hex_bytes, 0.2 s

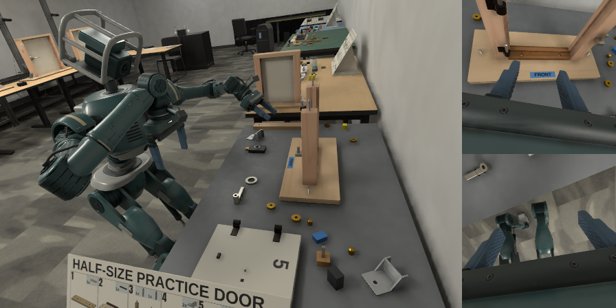R -226 363 710, 0 100 0, -43 0 -90, 110. L 104 421 1075, 70 57 -43, -51 -1 -86, 56. Base. Camera 1378, -7 48 88, 99 14 0

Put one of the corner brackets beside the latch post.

8008008008008008000008008008008008008007E49B469A975
